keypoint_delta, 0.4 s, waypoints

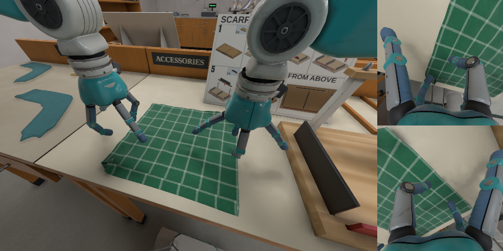R 110 229 190, 2 100 0, -25 0 -97, 48, tips 0 -31 123, 97 0 108, 0 31 123, -96 0 108. L -169 213 233, 0 100 -1, 63 1 78, 48, tips 0 31 123, 92 0 112, 0 -31 123, -95 0 110. Base. Head 16 43. Camera 279, 0 68 73, 100 0 0

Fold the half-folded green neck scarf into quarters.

R501509500499499501499500501t500500500i501500500m500500500r500500500 L506515535477500515525500490t500500500i504500496m500500500r498500498 B500500500 E499500
